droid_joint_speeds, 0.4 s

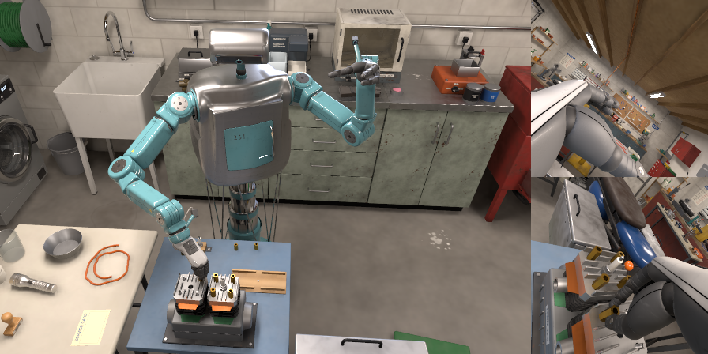R joints 51 53 -47 89 62 -58 6, 558 -321 988, 0 0 -100, 94 35 0, 1, tips 12 35 124, 19 57 125, 7 45 70. L joints 75 22 -5 108 56 -69 85, 512 151 1552, 27 -96 5, -92 -28 -27, 96, tips 15 12 123, 21 -106 124, 4 -106 125. Torso joints 392. Base. Camera 1383 -419 2015, -73 28 -62, 36 93 0

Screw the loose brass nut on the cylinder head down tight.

[0.00, 0.00, 0.00, 0.00, 0.00, 0.00, 0.00, 0.93, -0.005, -0.039, 0.010, -0.010, 0.041, 0.009, 0.000, 0.000, 0.000, 0.00, 0.00, 0.00, 0.00, 0.00, 0.00, 0.00, 0.00, 0.000, 0.000, 0.000, 0.000, 0.000, 0.000, 0.000, 0.000, 0.000, 0.000, 0.000, 0.000, 0.000]
